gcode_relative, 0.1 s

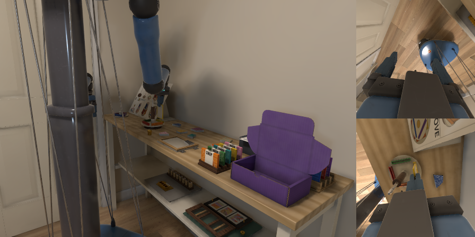R 566 -32 983, 12 19 -97, 85 -52 0, 3. L 343 360 922, 0 0 -100, -10 -99 0, 94. Base. Camera -772 -723 1253, 90 38 -23, 39 -92 2

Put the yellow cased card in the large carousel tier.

T1 G91 G1 X-0.3 Y0.0 Z-4.0 A0.0 B0.0 C0.3 S0.0
